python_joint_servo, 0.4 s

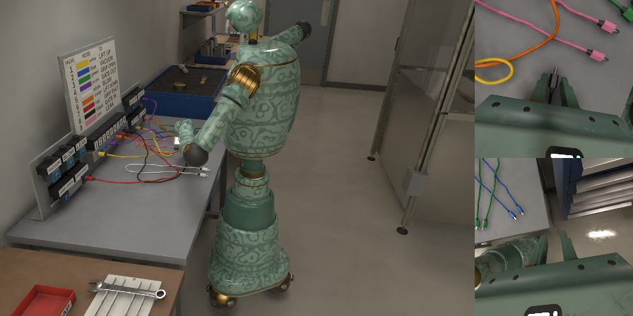R joints 64 146 -120 138 87 -14 -15, 106 -482 153, 49 0 -87, 1 -100 0, 26. L joints 34 35 -72 114 62 -70 12, 320 30 15, 11 -49 -87, -98 -22 0, 26. Torso joints 420. Base. Camera -84 1515 827, 9 -88 -47, -99 -13 5
right.servo_j([1.123, 2.542, -2.092, 2.407, 1.511, -0.246, -0.255])
right.gripper.move(0.026)
left.servo_j([0.590, 0.614, -1.264, 1.989, 1.080, -1.223, 0.210])
left.gripper.move(0.026)
torso.move(0.420)
base.move(0.000, 0.000, 0.000)

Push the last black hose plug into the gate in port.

right.servo_j([1.124, 2.541, -2.091, 2.407, 1.511, -0.247, -0.254])
left.servo_j([0.591, 0.612, -1.265, 1.988, 1.080, -1.224, 0.210])
left.gripper.move(0.000)
